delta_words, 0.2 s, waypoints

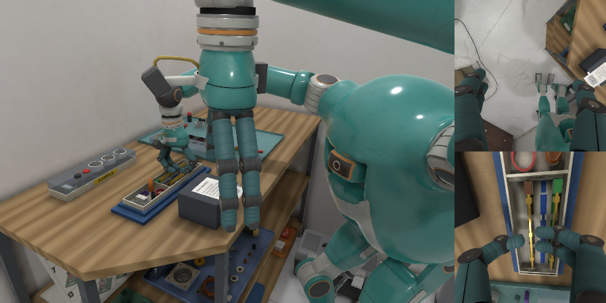R -131 426 759, 9 99 -4, -88 10 46, 13, tips 0 -16 129, 12 14 131, -12 14 131. L 1 174 300, 0 100 0, -23 0 97, 126, tips 0 75 145, 12 -74 147, -12 -74 147. Base. Camera 462, 1 42 91, 100 -3 0

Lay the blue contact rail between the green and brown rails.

R right 10 up 17 away 12 ccw 3 open 1t500499501i500500500m500500500 L right 0 B500500500
